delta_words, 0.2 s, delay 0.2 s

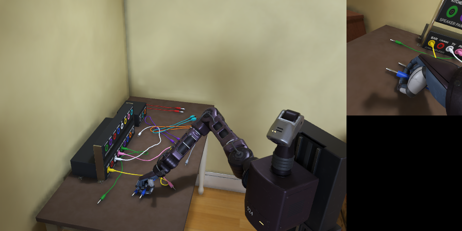R -124 1041 1148, -15 90 -41, -94 0 35, 3, tips 15 27 90, 15 49 91, 5 36 56, -8 33 51, -18 33 46. Base. Camera 1054, 1 48 88, 100 -1 0

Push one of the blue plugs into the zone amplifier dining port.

R left 1 up 18 close 3t500503499i501497498m500501498r500501497l500501498 B500500500
